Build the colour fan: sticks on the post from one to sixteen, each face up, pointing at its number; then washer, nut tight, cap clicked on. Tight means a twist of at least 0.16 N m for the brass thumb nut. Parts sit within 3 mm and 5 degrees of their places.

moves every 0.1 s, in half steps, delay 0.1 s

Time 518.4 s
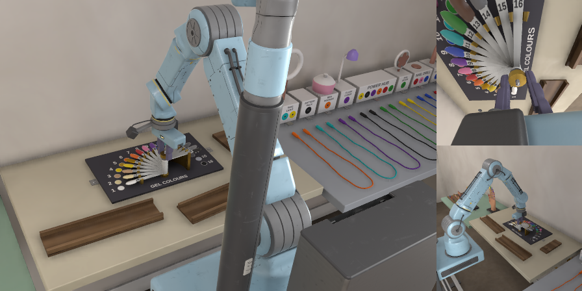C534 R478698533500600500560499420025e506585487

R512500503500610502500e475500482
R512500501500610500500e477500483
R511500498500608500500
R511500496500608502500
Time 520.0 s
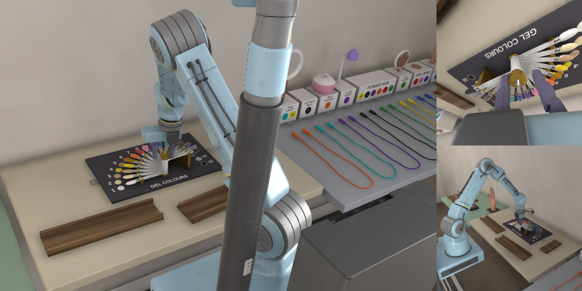C534 R483699531500600500405500470036e489587476

R501500504500476500500
R502500509500450502500
R499498512500420500500e537492527
R493498511500398500500
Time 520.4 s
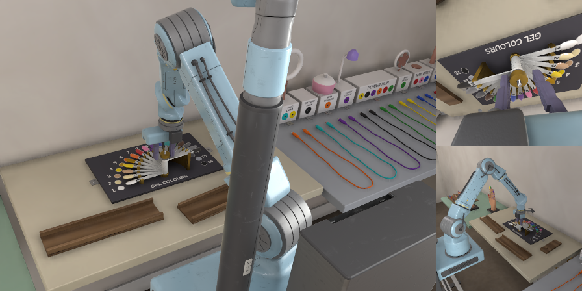C534 R483699533500600500416500446036e491587477

R488500510500392500500
R486500507500390500500
R485498505502388500500
R484498500502388500500
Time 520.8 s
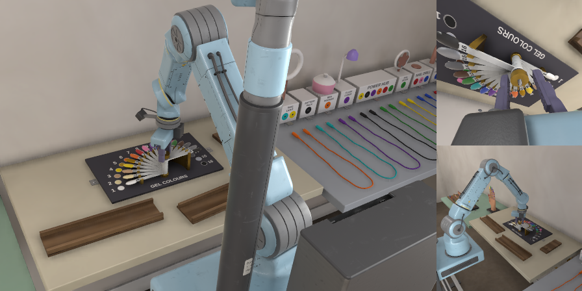C534 R480698534500600500483499401036e499586483

R484500497500390498500
R485500495500390498500e530500521
R488500491500388500500
R490500490500390500500
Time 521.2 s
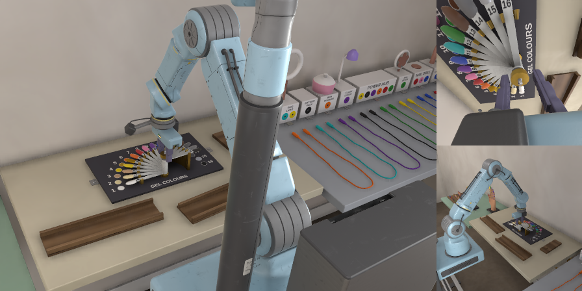C534 R477698533500600500563500422036e505585487

R491500486500388500500
R493500484500388500500
R499500485500390498500
R502502484502388498500
